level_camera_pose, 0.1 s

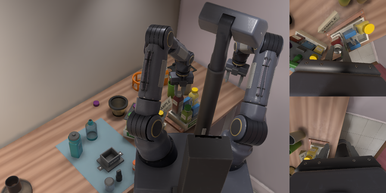R 507 1131 1336, 0 100 0, 88 0 -48, 58. L 217 1140 1250, 0 100 0, 99 0 13, 26. Base. Camera 2092, 2 68 73, 100 -4 0
R627783584500600500588500452058 L554785562500600500599500513026 B500500500

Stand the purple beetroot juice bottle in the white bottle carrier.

L554788563500600500599500513021
